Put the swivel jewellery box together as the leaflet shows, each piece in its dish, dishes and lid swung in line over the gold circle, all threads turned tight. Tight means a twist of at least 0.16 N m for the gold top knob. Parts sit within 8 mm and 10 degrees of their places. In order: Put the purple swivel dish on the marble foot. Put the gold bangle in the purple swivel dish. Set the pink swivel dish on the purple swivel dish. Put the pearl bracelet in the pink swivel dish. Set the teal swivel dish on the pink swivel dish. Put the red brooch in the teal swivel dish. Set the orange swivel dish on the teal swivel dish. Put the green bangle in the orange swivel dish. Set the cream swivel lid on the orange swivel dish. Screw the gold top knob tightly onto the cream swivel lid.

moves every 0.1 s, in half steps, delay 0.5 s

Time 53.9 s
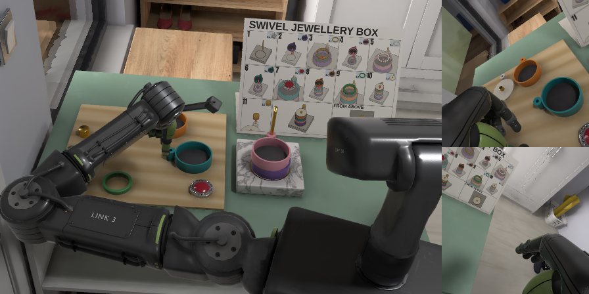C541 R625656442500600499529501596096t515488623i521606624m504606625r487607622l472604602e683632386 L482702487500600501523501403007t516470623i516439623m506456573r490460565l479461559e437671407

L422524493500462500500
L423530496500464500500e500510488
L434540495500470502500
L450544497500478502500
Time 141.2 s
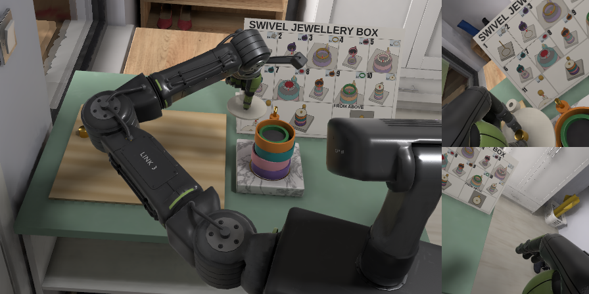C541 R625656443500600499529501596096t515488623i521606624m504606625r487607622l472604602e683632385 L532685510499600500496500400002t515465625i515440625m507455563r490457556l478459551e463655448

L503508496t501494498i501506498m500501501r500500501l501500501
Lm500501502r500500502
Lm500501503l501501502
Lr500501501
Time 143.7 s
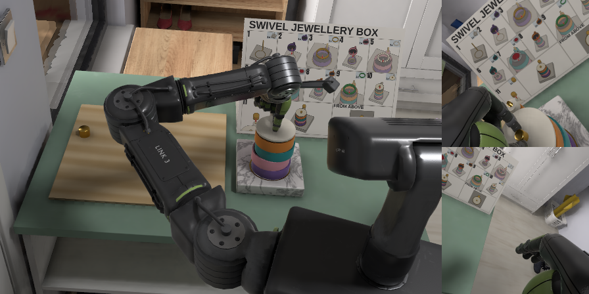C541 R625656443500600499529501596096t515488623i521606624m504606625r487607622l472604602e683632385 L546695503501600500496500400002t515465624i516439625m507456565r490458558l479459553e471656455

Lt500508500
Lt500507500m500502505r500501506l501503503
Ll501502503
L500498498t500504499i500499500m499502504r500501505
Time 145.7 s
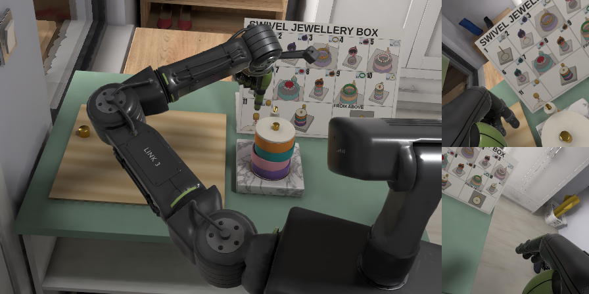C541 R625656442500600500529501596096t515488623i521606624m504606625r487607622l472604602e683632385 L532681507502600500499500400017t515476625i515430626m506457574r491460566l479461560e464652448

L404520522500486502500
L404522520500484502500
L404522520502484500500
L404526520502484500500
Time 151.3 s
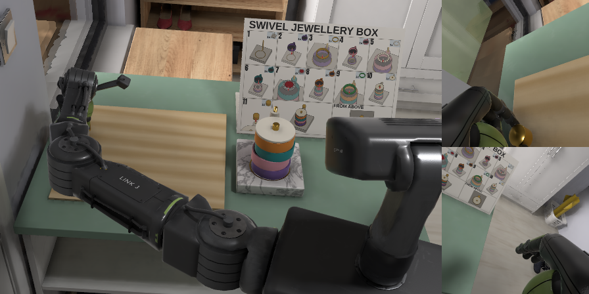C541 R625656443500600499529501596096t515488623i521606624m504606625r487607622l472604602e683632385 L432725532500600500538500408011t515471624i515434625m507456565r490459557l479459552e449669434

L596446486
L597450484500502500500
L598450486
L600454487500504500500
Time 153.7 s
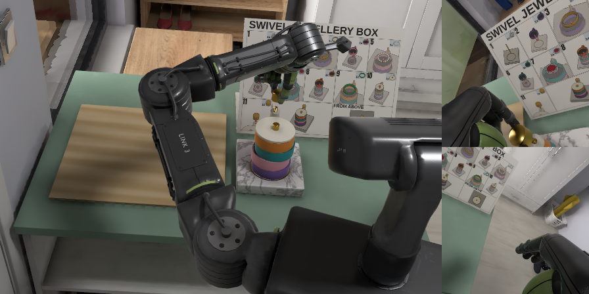C541 R626656443500600499529501596096t515488623i521606624m504606625r487607622l472604602e683632385 L547685517500600500531500405012t515471624i515434625m507455563r490458556l478458551e486650461

hold
L498498498
hold
L498496498
L498496498
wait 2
L498504500
L496512501
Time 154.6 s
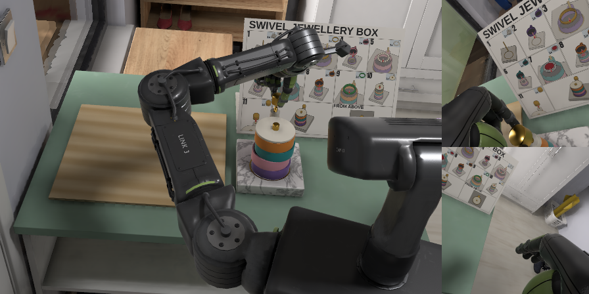C541 R625656443500600499529501596096t515488623i521606624m504606625r487607622l472604602e683632385 L547687517500600500531500405012t515471624i515434625m507455563r490458556l478458551e486651461

L496514499
L498512498
L498510498
L498508498
L498508498
L498508500
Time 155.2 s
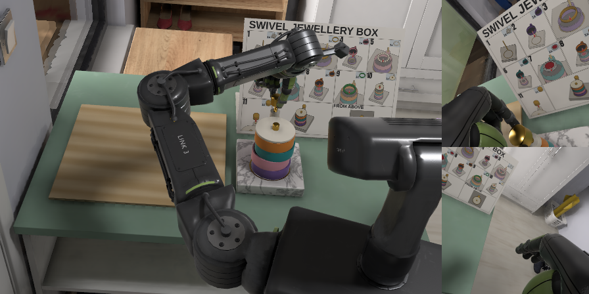C541 R625656442500600499529501596096t515488623i521606624m504606625r487607622l472604602e683632385 L547688518500600500531500405012t515471624i515434625m507455563r490458556l478458551e485652461

hold
hold
L500502500
Lt499489498r500499500
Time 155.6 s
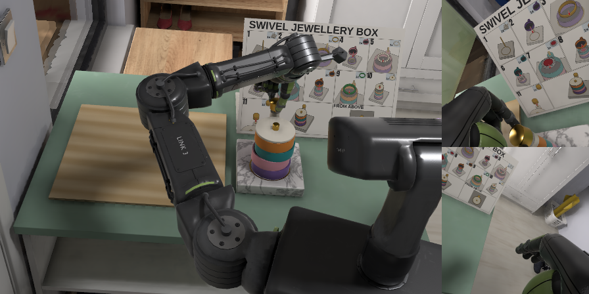C541 R625656442500600499529501596096t515488623i521606624m504606625r487607622l472604602e683632385 L547691518500600500531500405012t515471624i515434625m507455563r490458556l478458551e485653461

L500502498500506500500t500487497i502510498
L500502498500532500500t500486496i502511497
L498502498498562500500i502512497e455510481
L498502498498588502500
L498502498500602502500
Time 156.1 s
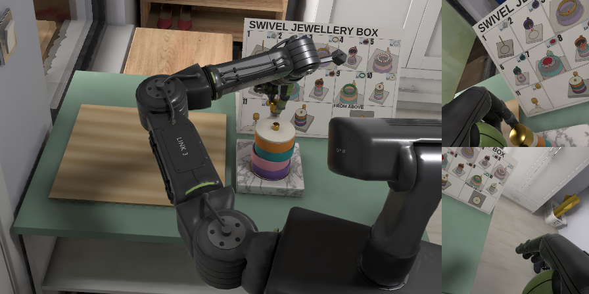C541 R625656442500600500529500596096t515488623i521606624m504606625r487607622l472604602e683632386 L547692518500600500531500405011t515472624i515435625m507455562r490458556l478458551e485654461

L500500498500602500500t501488497e457520478
L501500496500596498500
L499502496500594500500
L499502494500596500500
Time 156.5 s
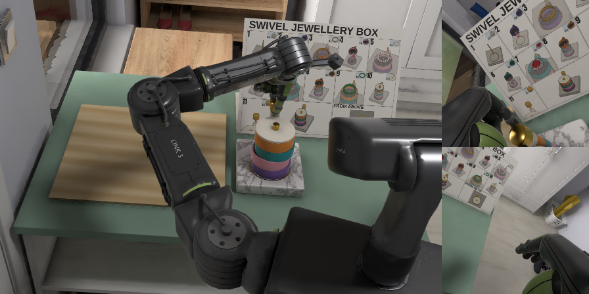C541 R625656443500600499529501596096t515488623i521606624m504606625r487607622l472604602e683632386 L547692518500600500508500400010t514470624i515435625m507455562r490457556l478458551e479655459

L499502494500596500500
L499502494498600500500
L500502492498598502500t501491498
L500502492500590502500e585494535
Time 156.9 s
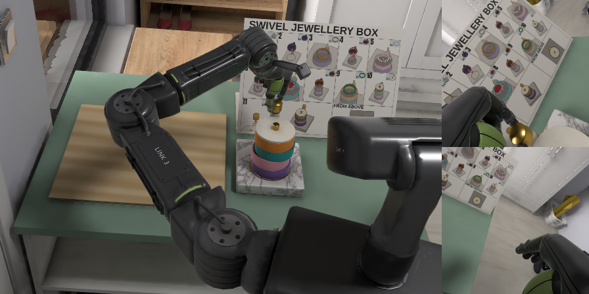C541 R625656443500600499529501596096t515488623i521606624m504606625r487607622l472604602e683632385 L547692518499600500438499421010t515469624i515434625m507455562r490457556l478458551e471659455

L500500490500570502500t502495499i502509498e573486524
L500498490500536502500t501499500i500501500
L500498490498500502500t502501500i500498500
L500498492498462500500t502501499i500497500
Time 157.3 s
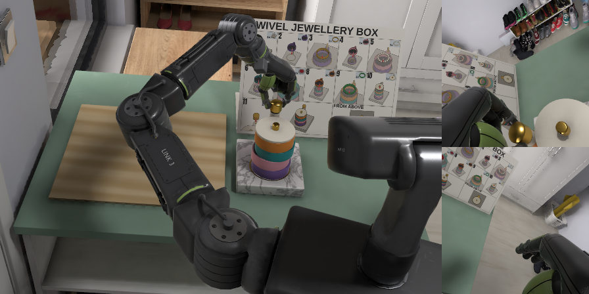C541 R625656443500600499529501596096t515488623i521606624m504606625r487607622l472604602e683632385 L547692519500600500402500482009t514468623i515432625m507455562r490457556l478458551e478663459

L499496494500430500500
L501496496500412500500i500499500e423498467
L500498498500404500500t501500500
L502496498500404498500
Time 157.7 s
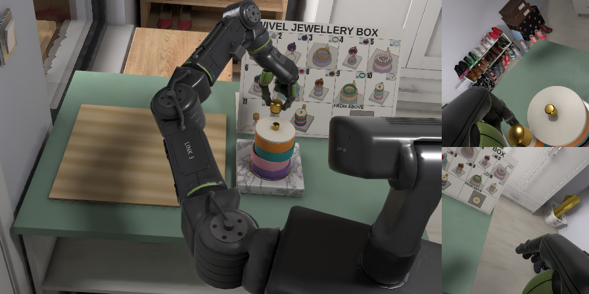C541 R626656443500600499529501596096t515488623i521606624m504606625r487607622l472604602e683632385 L547692518500600501405500530011t511470624i515433625m507455562r490457556l478458551e492661465

L502494498502408498500
L500496498500410498500
L502496498500410498500t500502501i500502500m500501503r500502502l500501502
L502498498500406498500e522490512
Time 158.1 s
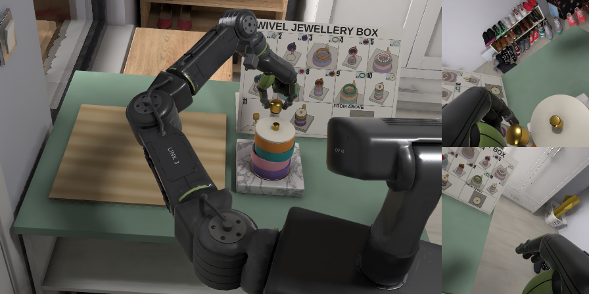C541 R625656442500600500529500596096t515488623i521606624m504606625r487607622l472604602e683632385 L547692517499600499401499485013t513471623i515430625m507455562r490457556l478458551e479662460

L503498496500398500500m500501505r500502503l500501504
L502498498500398500500t502499500i501503499m499501510r500501508l501502508
L502496498500408500500t502494499i501507499m499501507r500501507l501502506
L500496498500442500500t502489497i502512497m500500502r500500502l501500501
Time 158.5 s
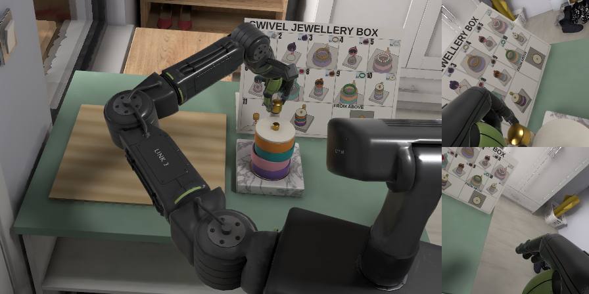C541 R625656442500600499529501596096t515488623i521606624m504606625r487607622l472604602e683632385 L547692517499600500435499424014t514471623i515429625m507455562r490457556l478458551e471659455

L498498498500506502500t502486496i502514496m500500497r500500497
L499498496500562502500r500500497
L497498495500592502500t501487497m500500497r500500497l500500498e444516475
L498496498500602500500m500500497r500500497l500500498
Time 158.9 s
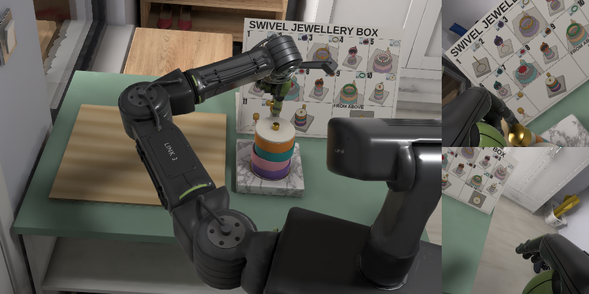C541 R625656443500600499529501596096t515488623i521606624m504606625r487607622l472604602e683632386 L547692518500600500504500400014t514473624i515431625m507457568r490459560l478460555e479656459

L500496498500602500500t499488497m500500497l500499498
L500496498500598500500t499489497m500500497r500499497l500499498
L501498496500594500500
L499498496500592500500i502514497m500499497l500499498e516512511
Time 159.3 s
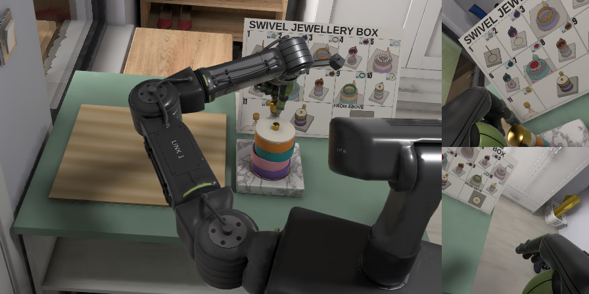C541 R626656443500600499529501596096t515488623i521606624m504606625r487607622l472604602e683632386 L547692518500600500506500400010t516470624i516434625m506457570r490460562l479460556e480656459

L501498496498594500500r499499498l500499498
L501498496498598500500
L501498496500596500500t500494498i501508498r500499500
L501498496500586500500t500499500i500501500m500501501r501501501l500501501
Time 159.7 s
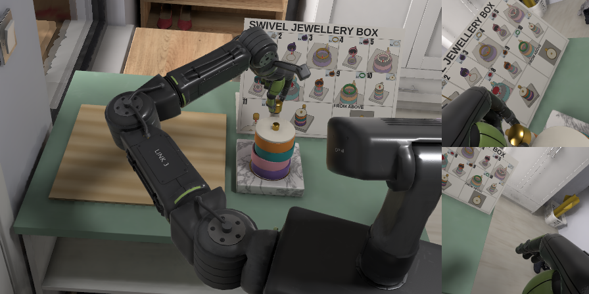C541 R625656443500600500529501596096t515488623i521606624m504606625r487607622l472604602e683632385 L547692518499600500436499424009t516470624i515433625m506457566r490459559l478459554e472661456

L501498494500550500500t501502500i500498500
L501498496502486500500e486496497
L498496498502436502500
L496496497500412500500i500501500
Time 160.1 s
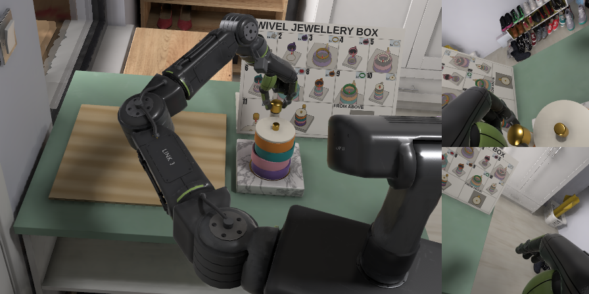C541 R625656443500600499529501596096t515488623i521606624m504606625r487607622l472604602e683631385 L547692518500600500401500485010t515470624i515433625m506456563r490458556l478458551e479663460

L498496498500404498500
L500498500500406498500e450486472
L500498500500408498500i500503499
L500498498502408498500i500503499
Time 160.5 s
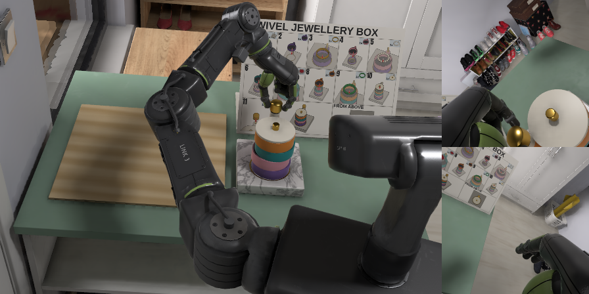C541 R626656443500600499529501596096t515488623i521606624m504606625r487607622l472604602e683632385 L547692518500600500401500516013t515473624i515432625m506457564r491459557l478459552e487663463

L500498498500408500500i500503499
L500496498500406500500e528490515
L500498498500398500500i501504499
L503498496500398498500i500502500m500500510r499501509l501502507
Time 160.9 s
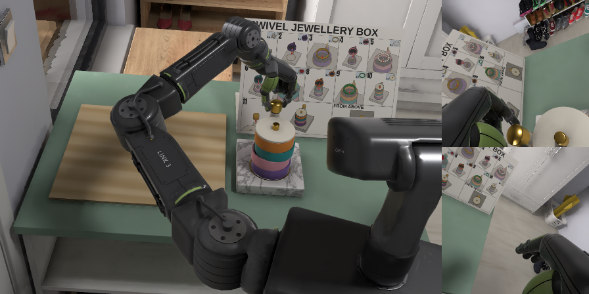C541 R625656442500600500529501596096t515488623i521606624m504606625r487607622l472604602e683632385 L547692517499600499414499450013t516472624i515431626m506457564r491459557l478459552e473662457

L503496496500410500500t500494499i501506499m500500508r499500507l501502506
L501496496500448502500t500488497i501511497m500499503r499499503l501500502
L500496498500514502500t501486497i501513497m500500497r500500497l501499497
L500498498500566500500t502489497i501511497r500500497l501499497
